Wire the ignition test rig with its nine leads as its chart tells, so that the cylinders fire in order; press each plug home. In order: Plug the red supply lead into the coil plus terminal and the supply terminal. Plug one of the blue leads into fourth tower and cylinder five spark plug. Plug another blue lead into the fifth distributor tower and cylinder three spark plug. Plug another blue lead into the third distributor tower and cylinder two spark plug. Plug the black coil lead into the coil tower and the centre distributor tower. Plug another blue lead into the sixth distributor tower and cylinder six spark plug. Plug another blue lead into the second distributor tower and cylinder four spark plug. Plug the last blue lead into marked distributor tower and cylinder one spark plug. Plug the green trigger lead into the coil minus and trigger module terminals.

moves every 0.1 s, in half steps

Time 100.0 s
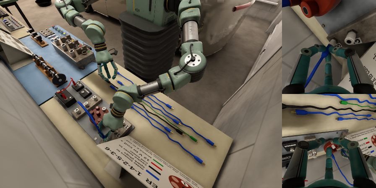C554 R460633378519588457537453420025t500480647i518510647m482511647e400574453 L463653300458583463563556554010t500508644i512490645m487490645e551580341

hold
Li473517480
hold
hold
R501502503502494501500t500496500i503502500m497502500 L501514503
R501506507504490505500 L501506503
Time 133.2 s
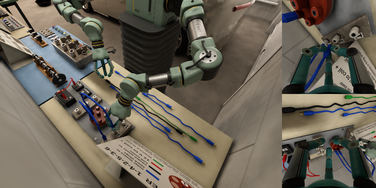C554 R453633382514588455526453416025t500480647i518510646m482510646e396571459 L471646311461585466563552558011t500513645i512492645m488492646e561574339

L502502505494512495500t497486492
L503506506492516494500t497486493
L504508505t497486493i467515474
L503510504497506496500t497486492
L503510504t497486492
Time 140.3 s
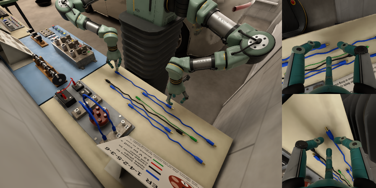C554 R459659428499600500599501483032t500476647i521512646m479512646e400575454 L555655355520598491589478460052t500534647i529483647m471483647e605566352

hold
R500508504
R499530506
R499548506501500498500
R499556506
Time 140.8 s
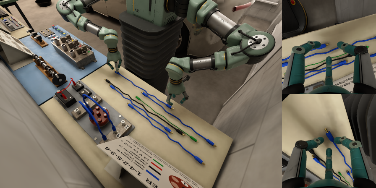C554 R459663428500600500599500483032t500476647i521512646m479512646e400579455 L555655355520598491589478460052t500534647i529483647m471483647e605566352

R498552504
R500548504498502499500
R500536504
R500522504
hold
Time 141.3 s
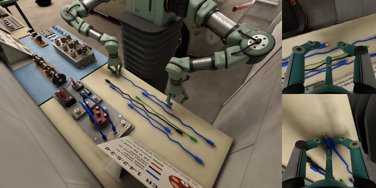C554 R459672429500600500598500482032t500476646i521512646m479512646e401586458 L555655355520598491589478460052t500534647i529483647m471483647e605566352

hold
Rt500504500i497498500m503498500
hold
hold
Rt500504500i497498500m503498500
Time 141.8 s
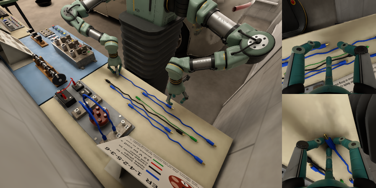C554 R459672429500600500598500482027t500478646i518511646m482511646e401586458 L555655355520598491589478460052t500534647i529483647m471483647e605566352

Rt500504500i497498500m503498500
Rt500504500
Rt500505500i501500500m503498500
Rt500504498i495497498m505497498
Rt500513494i484491491m515491491
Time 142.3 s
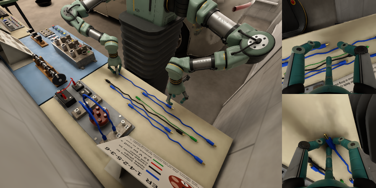C554 R459672429500600500598500482020t500482646i517509646m485508646e401586457 L555655355520598491589478460052t500534647i529483647m471483647e605566352

Rt500519489i473485483m524486483
Rt500519490i471485481m526487483
Ri470485480m520495489
Rt500511494i473484481m517501493
Rt500511494m518496488
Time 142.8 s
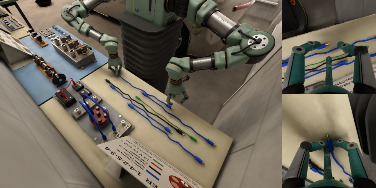C554 R459673429501600500598500482006t500490642i511511644m492498641e401587458 L555655355520598491589478460052t500534647i529483647m471483647e605566352

Ri479481484m519496487
Rt500513493m519497488
Rt500513492i479481484m519498488
R503480499498498499500i480481484
R508442489497496496500i480480484
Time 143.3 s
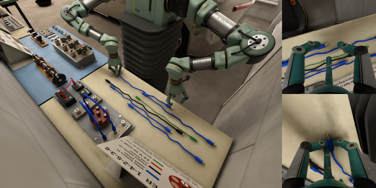C554 R459671428501600500598499483007t500490643i512511645m492497640e401586458 L555655355520598491589478460052t500534647i529483647m471483647e605566352

R514406473495492493500i478479482m519499488
R519384456490488488500
R521384443488484485500
R521386434486480479500i479478482m520500489e487438500
R521390430483478477500e486444506
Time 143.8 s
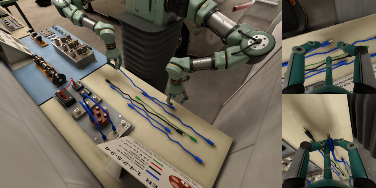C554 R463649417511599493599489493008t500489643i513512646m492497640e399571454 L555655354520598491589478460052t500534647i529483647m471483647e605566352

R521390425482478475500e490454506
R522390423482478475500i478476482m520501489 Le491496495
R520390423483478476500
R520392423483478476500
R522392423481478476500i476477479
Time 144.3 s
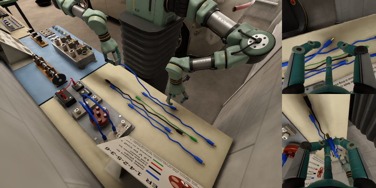C554 R468626400530594485595472512008t500490642i516510647m493498640e397561454 L555655355520598491589478460052t500534647i529483647m471483647e605565352

R523392422481478476500 L499500502
R523392422481478476500 L498504499
R518408435484480478500 L496508495
R511440461i476477480m519501489 L495512493499500497500
R506470485495494493500 L495510493
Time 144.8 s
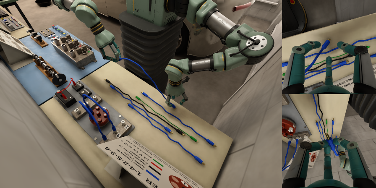C554 R472608386545587480588461528008t500490642i516510647m493498640e399557451 L554657353521597491589477460052t500534647i529483647m471483647e604565351

hold
Rt501513492m519502489 L499500502500500500500
R500498504i475479480m517496489
hold
hold
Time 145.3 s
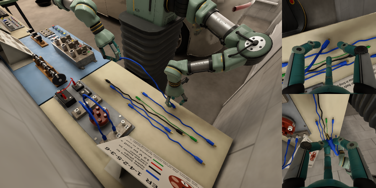C554 R473607386546587480588461528008t500490642i516510647m493498640e399557451 L554658353521597491589477460052t500534647i529483647m471483647e603566351

Rt501513492i473479478
L501504503
L504520505498500499500
L505536507496500500500t500499500i499501500m501501500
L504542509t500492498i489506497m511506497
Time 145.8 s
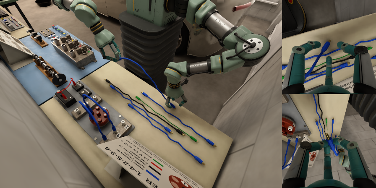C554 R473608386546587480588461528008t500490642i516510647m493498640e399557451 L554662353521597490589476460050t500533646i529483646m471483647e602567350

Rt501513492i473480479m517496489 L497538510t500499500i499501500m501501500
L490534511t500491497i489507496m511507496
L488526510t500501501i502499501m497499501
Rt501513493i472479478
Rt501513493 L495504504
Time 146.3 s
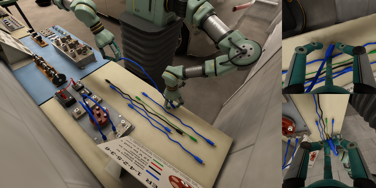C554 R472608386546587480588461528008t500490642i515511647m493498640e399557451 L553668354521597489589476460041t500529646i524486646m475486646e598571349

Rt501513493
Rt501514492 Lt500498500i499500500m501500500
Lt500495500i496502500m504502500
hold
Lt500495500m503502500
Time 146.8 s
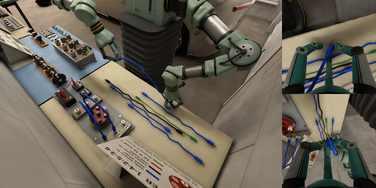C554 R473608386546587480588461528008t500489642i515511647m493498640e399557451 L553668355521597489589476460035t500525646i522487646m477487646e597571349

Rt501514492i473480478 Lt500495500i497502500m504502500
Rt501514492 Lt500495500i497502500
Rt501514492i473479478m516498490 Lt500495500i497502500m504502500
Rt501514492 Lt500495500i497502500m504502500
Rt501514492i474478479 Lt500501500i497502500
